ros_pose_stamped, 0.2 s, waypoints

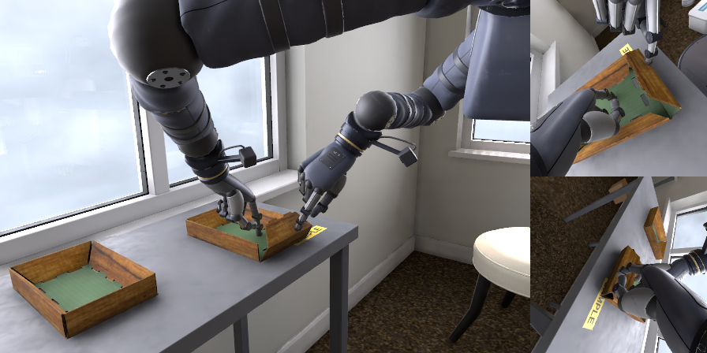R 391 -4 844, 43 -28 -86, 28 94 -17, 0, tips 33 78 95, 31 109 121, 5 40 64, -10 37 59, -22 38 55. L 503 116 801, 1 17 -99, 1 99 17, 0, tips 32 -78 95, 22 -113 121, 5 -40 64, -10 -37 59, -22 -38 54. Camera 18 675 1115, 57 -78 -25, -81 -58 -4
right_pose: {position: {x: 0.3914, y: -0.0044, z: 0.8436}, orientation: {x: 0.116, y: 0.957, z: -0.119, w: 0.238}}
right_gripper: {position: 0.0000}
right_thumb: {thumb_x: 0.0330, thumb_y: 0.0782, thumb_z: 0.0945}
right_index: {index_x: 0.0307, index_y: 0.1094, index_z: 0.1206}
right_middle: {middle_x: 0.0052, middle_y: 0.0405, middle_z: 0.0638}
right_ring: {ring_x: -0.0097, ring_y: 0.0375, ring_z: 0.0586}
right_little: {little_x: -0.0221, little_y: 0.0375, little_z: 0.0547}
left_pose: {position: {x: 0.5028, y: 0.1163, z: 0.8014}, orientation: {x: 0.007, y: 0.996, z: 0.084, w: 0.004}}
left_gripper: {position: 0.0000}
left_thumb: {thumb_x: 0.0325, thumb_y: -0.0776, thumb_z: 0.0946}
left_index: {index_x: 0.0222, index_y: -0.1127, index_z: 0.1207}
left_middle: {middle_x: 0.0053, middle_y: -0.0401, middle_z: 0.0642}
left_ring: {ring_x: -0.0099, ring_y: -0.0372, ring_z: 0.0586}
left_little: {little_x: -0.0222, little_y: -0.0376, little_z: 0.0544}

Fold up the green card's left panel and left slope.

right_pose: {position: {x: 0.3967, y: -0.0055, z: 0.8406}, orientation: {x: 0.123, y: 0.955, z: -0.124, w: 0.239}}
right_thumb: {thumb_x: 0.0331, thumb_y: 0.0783, thumb_z: 0.0943}
right_index: {index_x: 0.0236, index_y: 0.1084, index_z: 0.1207}
right_middle: {middle_x: 0.0052, middle_y: 0.0401, middle_z: 0.0644}
right_ring: {ring_x: -0.0100, ring_y: 0.0381, ring_z: 0.0584}
right_little: {little_x: -0.0219, little_y: 0.0372, little_z: 0.0550}
left_pose: {position: {x: 0.4996, y: 0.1229, z: 0.7832}, orientation: {x: 0.009, y: 0.992, z: 0.123, w: -0.001}}
left_thumb: {thumb_x: 0.0325, thumb_y: -0.0775, thumb_z: 0.0946}
left_index: {index_x: 0.0262, index_y: -0.0992, index_z: 0.1247}
left_middle: {middle_x: 0.0053, middle_y: -0.0403, middle_z: 0.0644}
left_ring: {ring_x: -0.0100, ring_y: -0.0375, ring_z: 0.0583}
left_little: {little_x: -0.0218, little_y: -0.0378, little_z: 0.0550}
